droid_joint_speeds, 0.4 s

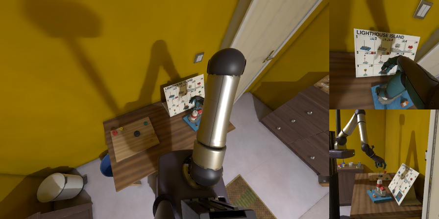R joints 11 43 -19 114 -77 -43 76, 516 -84 1050, 2 39 -92, 100 -6 0, 52, tips 15 13 124, 24 80 125, 6 81 125, -10 40 66, -22 39 59. Torso joints 877. Base. Camera 14 150 1751, 56 -3 -83, -5 -100 0

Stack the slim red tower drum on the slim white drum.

[-0.48, -0.12, 0.17, 0.29, 0.67, 0.23, -0.39, 0.45, 0.000, 0.000, 0.000, 0.000, 0.000, 0.000, 0.000, 0.000, 0.000, 0.000, 0.000, 0.000, 0.000, 0.000, 0.000, 0.002, 0.000, 0.000, 0.000]
